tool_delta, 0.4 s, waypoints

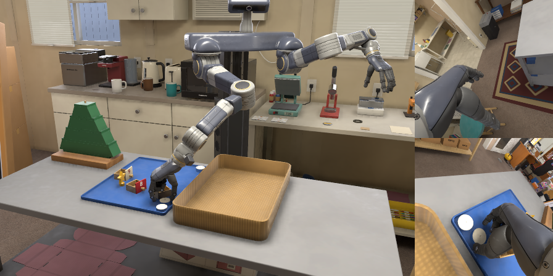R -152 599 1139, 0 100 0, -99 0 -13, 29, tips 15 16 125, 15 77 125, 6 43 74, -10 40 66, -21 39 60. L 736 293 1588, 0 100 0, -32 0 95, 96, tips 15 12 123, 21 -106 124, 4 -106 125, -13 -107 122, -28 -104 102. Base. Camera 629, 0 32 95, 100 0 0

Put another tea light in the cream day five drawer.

R501517500500500500501t500500500i501500500m500501500r500499500l501500500 L500500500500500500500 B500500500
